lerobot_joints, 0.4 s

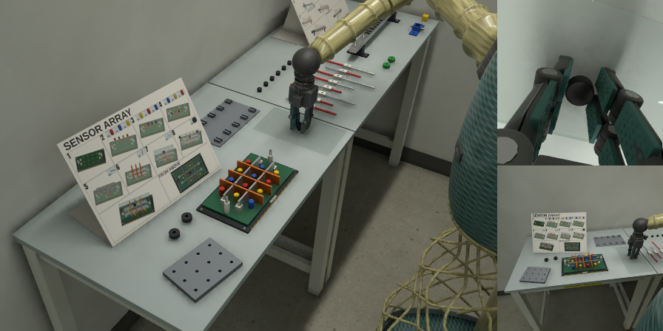R joints 105 74 55 119 83 70 -23, 584 -422 29, 0 0 -100, -93 38 0, 26. Torso joints 709. Camera 549 1049 1058, 11 -76 -64, -99 -15 1
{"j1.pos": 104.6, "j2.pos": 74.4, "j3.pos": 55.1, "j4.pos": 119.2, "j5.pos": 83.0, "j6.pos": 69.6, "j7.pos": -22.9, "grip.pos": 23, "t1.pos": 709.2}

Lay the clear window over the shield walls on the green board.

{"j1.pos": 105.3, "j2.pos": 74.6, "j3.pos": 55.3, "j4.pos": 119.6, "j5.pos": 83.5, "j6.pos": 70.5, "j7.pos": -23.0, "grip.pos": 0, "t1.pos": 709.3}
